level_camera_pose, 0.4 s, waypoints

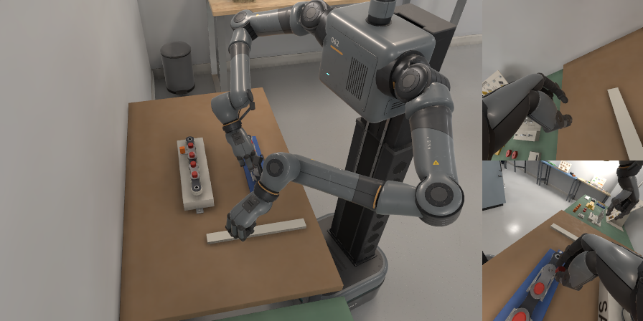R 23 924 953, 24 97 8, 27 1 -96, 10, tips 16 33 123, 25 59 125, 6 60 124, -14 42 56. L -8 857 621, 0 100 -1, 82 0 58, 13, tips 16 -26 123, 25 -67 125, 6 -44 75, -13 -40 66. Base. Camera 1012, -1 69 72, 100 2 0
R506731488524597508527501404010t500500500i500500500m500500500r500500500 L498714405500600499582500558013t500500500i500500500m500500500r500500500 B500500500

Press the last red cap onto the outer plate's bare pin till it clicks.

R508731487523597509533501406000t503525490i499486495m500487494 Lt500499500i500501500
